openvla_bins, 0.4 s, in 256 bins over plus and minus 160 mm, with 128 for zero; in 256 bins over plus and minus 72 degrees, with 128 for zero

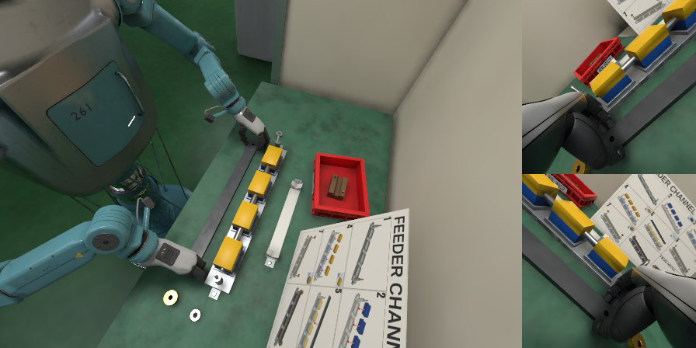R -179 228 587, -2 55 83, 94 30 -17, 30, tips 16 25 124, 21 70 125, 4 71 125. L -29 -102 812, -2 56 83, -94 -30 17, 30, tips 15 -25 124, 21 -70 125, 4 -71 125. Base. Camera 634, 3 -56 -83

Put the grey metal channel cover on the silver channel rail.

129 118 114 128 128 128 41 128 128 128 128 128 128 128 128 128 129 119 114 128 128 128 41 128 127 128 128 128 128 128 128 128 128 128 128
